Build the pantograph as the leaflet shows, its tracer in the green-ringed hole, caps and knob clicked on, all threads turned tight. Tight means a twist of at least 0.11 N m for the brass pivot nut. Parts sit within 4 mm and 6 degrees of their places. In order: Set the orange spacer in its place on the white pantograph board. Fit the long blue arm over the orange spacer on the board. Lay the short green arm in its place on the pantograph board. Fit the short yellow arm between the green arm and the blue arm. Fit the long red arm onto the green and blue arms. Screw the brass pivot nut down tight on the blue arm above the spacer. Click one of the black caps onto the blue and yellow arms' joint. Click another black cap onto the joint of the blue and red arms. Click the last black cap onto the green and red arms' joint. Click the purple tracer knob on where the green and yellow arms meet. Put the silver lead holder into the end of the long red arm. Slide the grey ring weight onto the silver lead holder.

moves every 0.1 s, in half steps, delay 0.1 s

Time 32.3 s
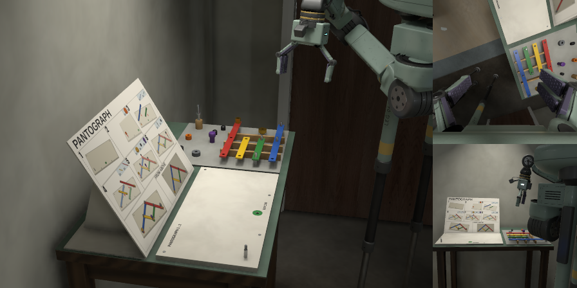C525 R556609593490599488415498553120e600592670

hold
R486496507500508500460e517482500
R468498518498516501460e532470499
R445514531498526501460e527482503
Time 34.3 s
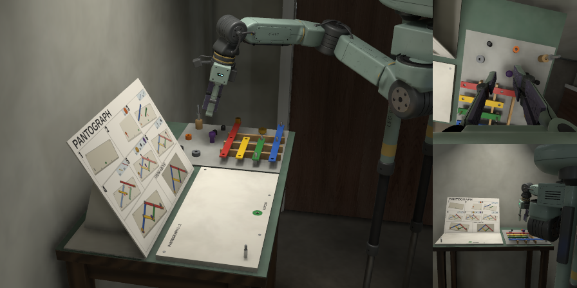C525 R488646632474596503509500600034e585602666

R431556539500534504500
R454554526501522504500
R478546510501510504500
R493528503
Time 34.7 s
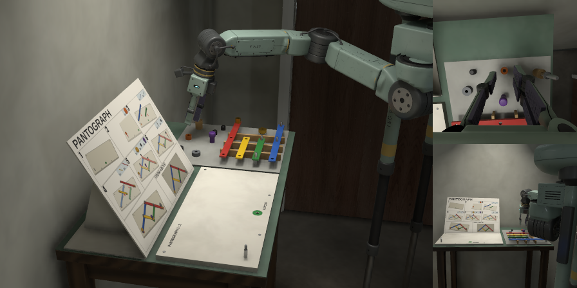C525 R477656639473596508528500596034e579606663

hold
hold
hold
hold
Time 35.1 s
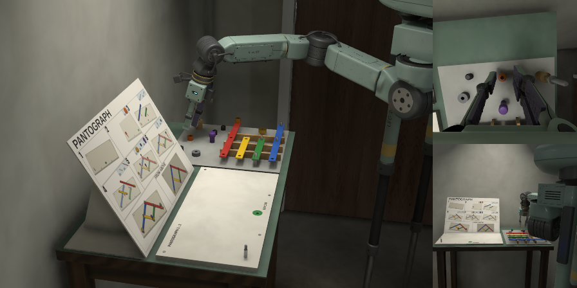C525 R476659639472596508529500596034e579607663

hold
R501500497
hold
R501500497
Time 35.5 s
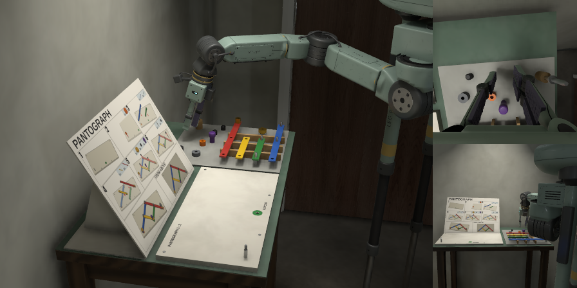C525 R476659639472596508529500596034e579607663

hold
hold
R501484497500494500500
R503470497500488500500
R506474493500478500500
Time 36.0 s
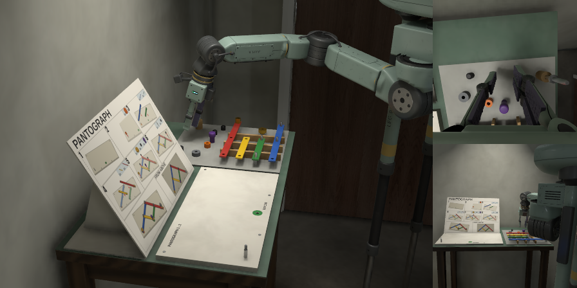C525 R476658639472596508527500596034e579607663

R509490490500468500500
R510500488500464500500
R512500487500464500500
R513500489500462500500
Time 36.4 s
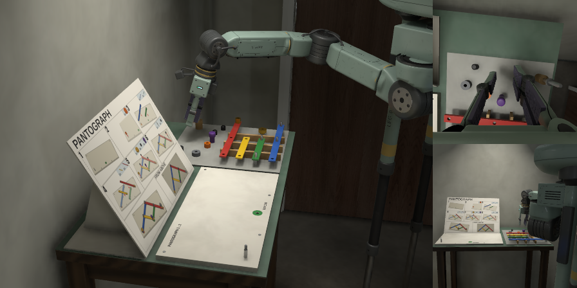C525 R478655637471596502508500600034e581607664

R513500489500462500500
R512500487498462501500
R510500488498462501500
R511500489500462500500
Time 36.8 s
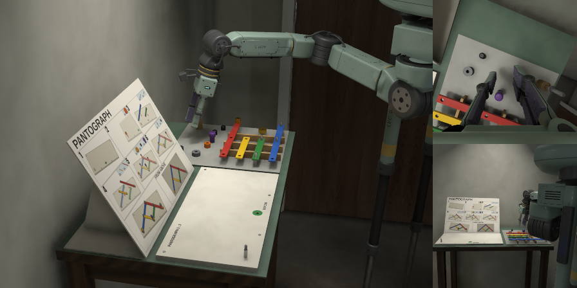C525 R481655634471596494481500598034e583609666

R511500489500462500500
R513498489500462500500
R513500489500464500500
R513500489500462500500
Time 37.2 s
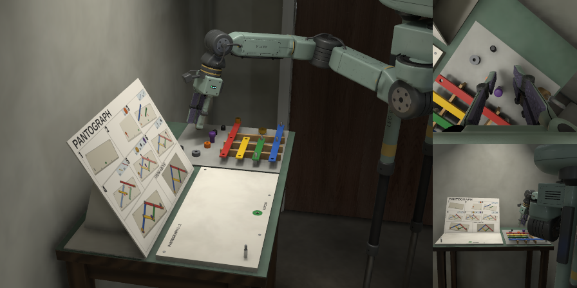C525 R483655632474596487455500589034e584611667

R512500487499462498500
R511500489499462498500
R510500488500462500500
R513500489500462500500
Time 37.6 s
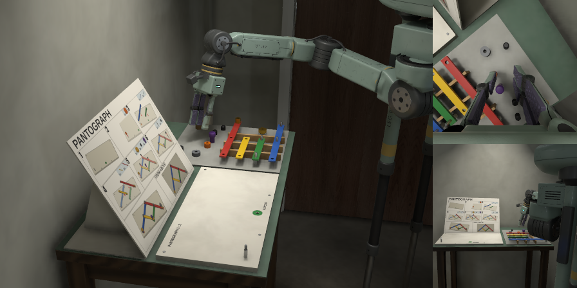C525 R486655629479596479430500571034e583613667

R513498489500462500500
R513500489500462500500
R513500489500462500500
R513508489500464500500
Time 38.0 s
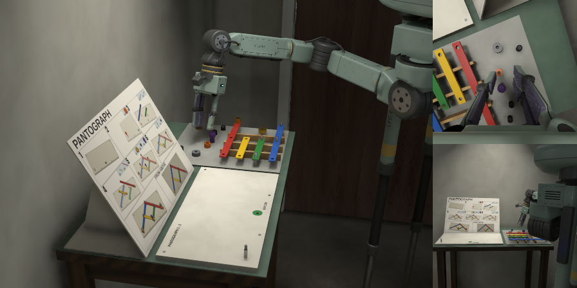C525 R488655627485596475415500552034e583614667

R511516489500468500500
R506530493500478500500
R503536497500490500500
R502528499
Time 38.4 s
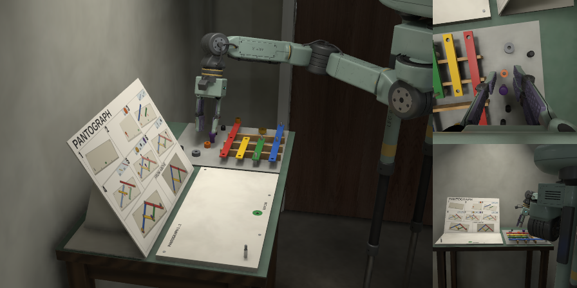C525 R490659625491596472405500531034e581618666

hold
R500500500500500500500
hold
R499502498
R500512500
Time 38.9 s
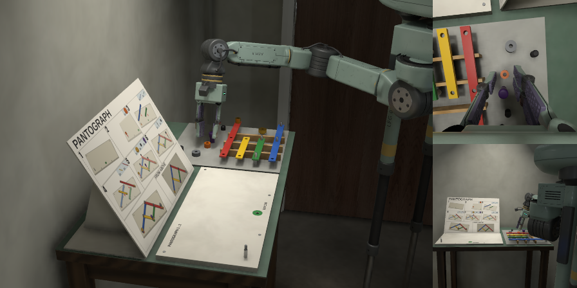C525 R490662625491596472405500531034e582619666

R500526500
R500530500
R500526500
R501514502
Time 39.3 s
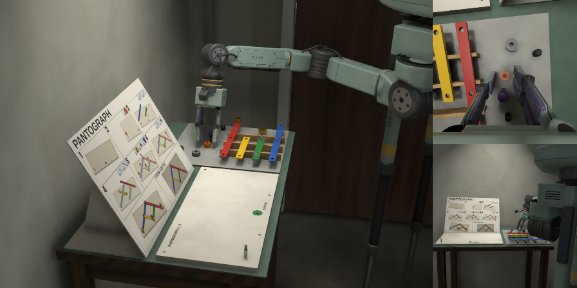C525 R490666625491596472405500531034e582622667

hold
R500500500
hold
R500500500500500500466
hold
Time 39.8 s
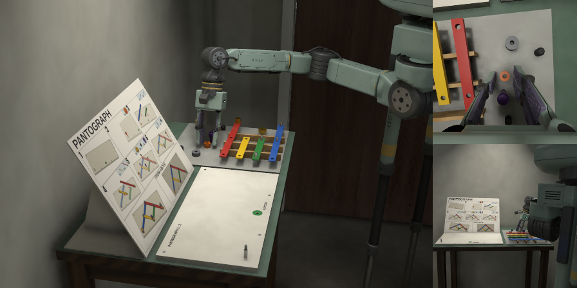C525 R491668625491596472405500531034e582622667

hold
hold
hold
hold
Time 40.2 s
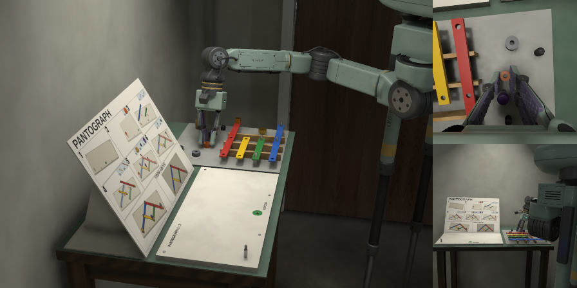C525 R491667625491596472405500531018e582622667

hold
hold
hold
hold
R499474498
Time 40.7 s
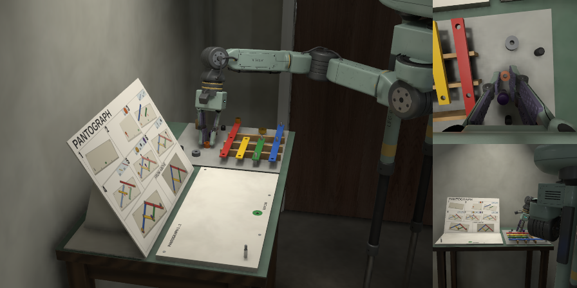C525 R491667625491596472405500531017e582622667

R501446491
R506428466500504500500
R511434434500506500500
R515458409500508500500
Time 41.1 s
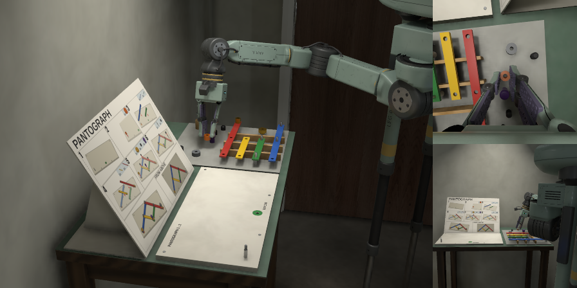C525 R491658622490596472405500532017e581617666

R517480391499512498500
R519496384499512498500
R520498382500512500500
R520498383498512501500
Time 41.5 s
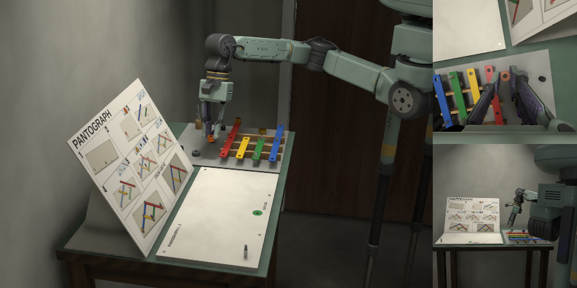C525 R495653598489596474408500540017e576612661

R518496389498512501500
R519498384499512498500
R520498382500512500500e451488450
R519498384500512500500
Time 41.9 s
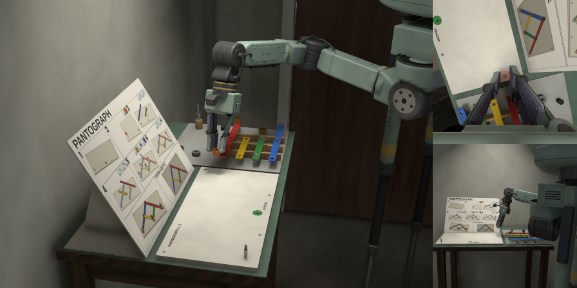C525 R498652577487596475412500547017e570609656

R518496389498512501500
R519496386498512501500
R519498386500512500500
R519498384500512500500
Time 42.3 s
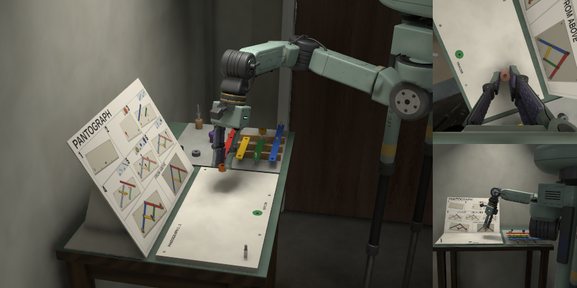C525 R502652553484596476416500554017e560606644

R519496384500512500500
R519496386498512501500
R519496384498514501500
R519498386500512500500
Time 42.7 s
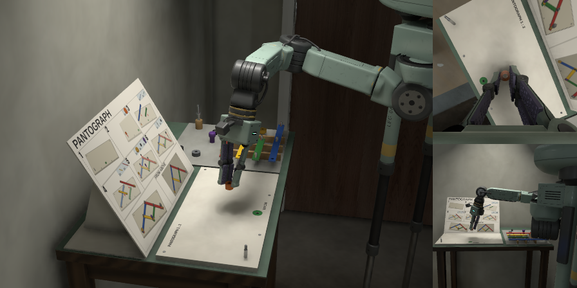C525 R506651529482596477421500562017e551602626

R519498386500512500500
R517496387499512503500
R518498389499512503500
R519502390498512501500
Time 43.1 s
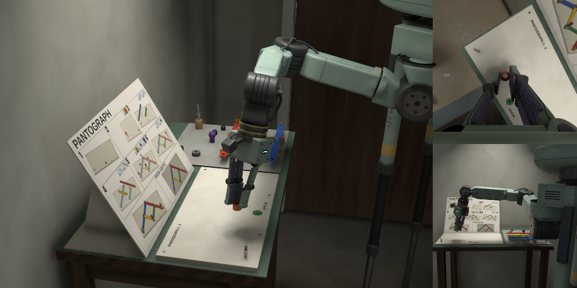C525 R511650502480596479428500569017e545598599

R518510399500510500500
R511524432500506500500
R505534468498504501500
R499526492
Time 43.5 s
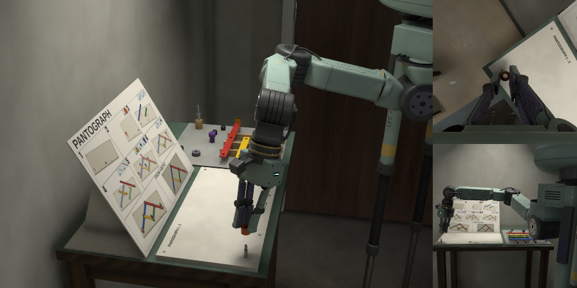C525 R514653485479596481432500574017e545599585

hold
hold
hold
hold
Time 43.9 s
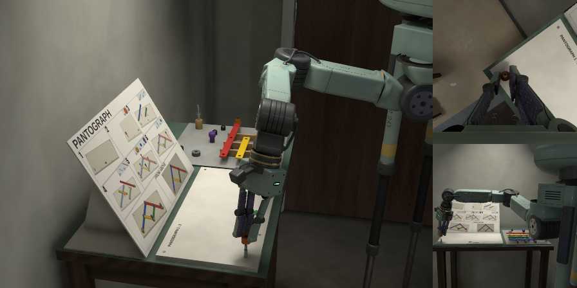C525 R514656484479596480433501574017e544600585

R500506500
R500512500
R500516500
R500514500
R500512500
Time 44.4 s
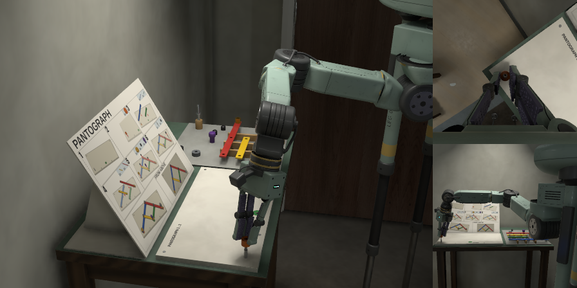C525 R514658484479596480433501574017e544601585

R500512500
R500510500
R500510500
hold
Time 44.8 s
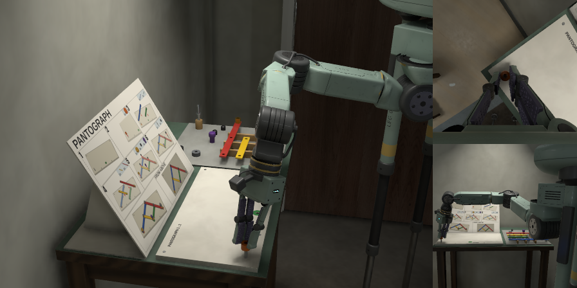C525 R514661484479596480433501574017e544602585

R502502499
hold
R501500502
R498502501
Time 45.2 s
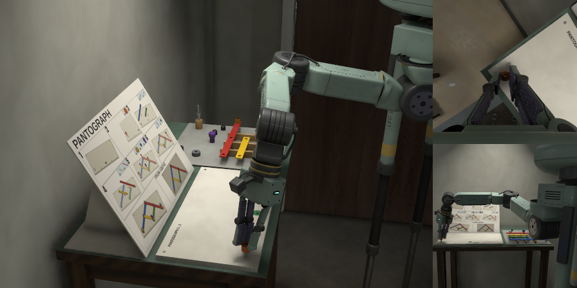C525 R514661484479596480433501574017e544603585

hold
R499504498
R500504500
hold
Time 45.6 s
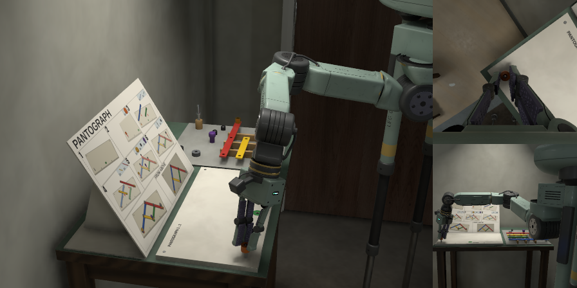C525 R514662484479596480433501574017e544603585

hold
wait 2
R502500499
hold
hold
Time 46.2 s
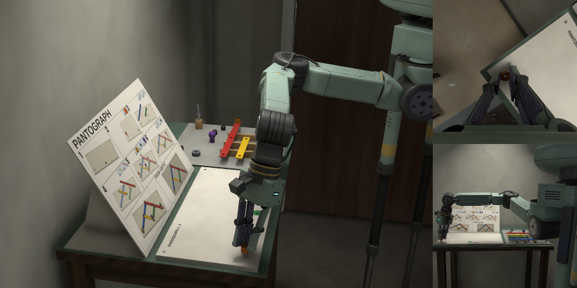C525 R514662484479596480433501574017e544603585

hold
R500506500
R500514500
R500516500
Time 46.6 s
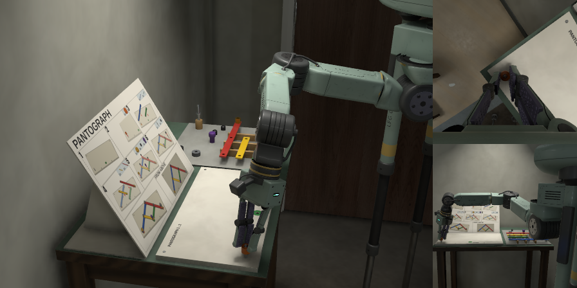C525 R514663484479596480433501574017e544603585

R500514500
R501510502
R501508502
hold
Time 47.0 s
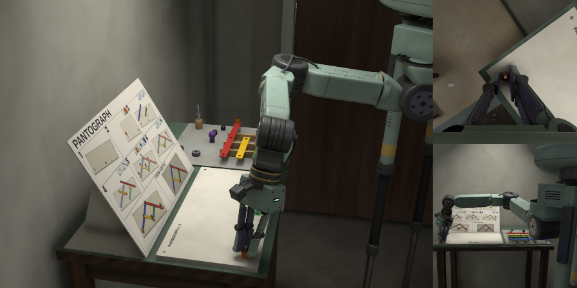C525 R514665484479596480433500574017e543604585

R500502500
hold
hold
R500500500501500502512
hold
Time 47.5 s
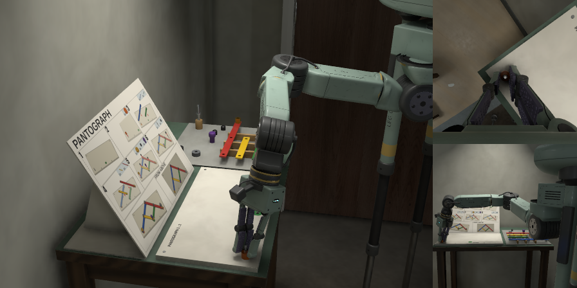C525 R514666484479596480433501574017e543605585

R500500500500500500500
hold
hold
hold
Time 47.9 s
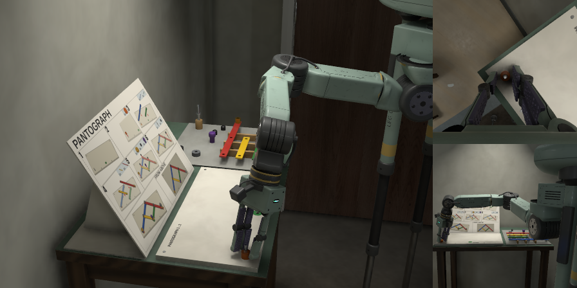C525 R514666484478596480433500574029e543605585

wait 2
R500474500500500500504
R501446504
R505426526500496500500
R511434553500492500500
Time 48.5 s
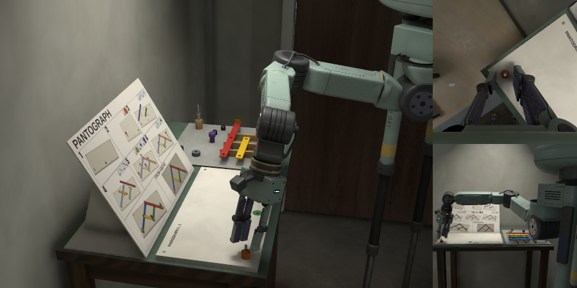C525 R515657486479596480432500573033e544600587

R516456584500488500500
R522480603500484500500e509496610
R523496613498484501500e515506620
R525500612498484501500e523508619
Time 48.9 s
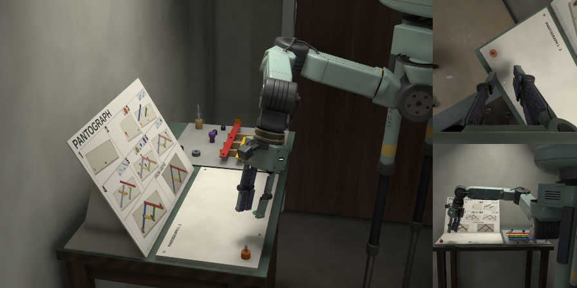C525 R518651503479595478426500567033e546597602

R525498612500484500500e531510617
R525498612502482499500
R526500614501482497500
R524498615499482498500
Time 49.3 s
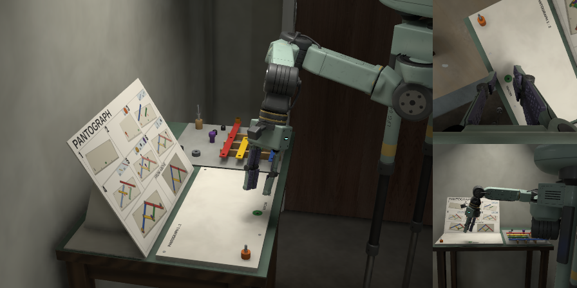C525 R523650526481595475419499558033e552599626

R524498615499484498500
R524498610500484500500
R526500614500484500500
R525498612500482500500
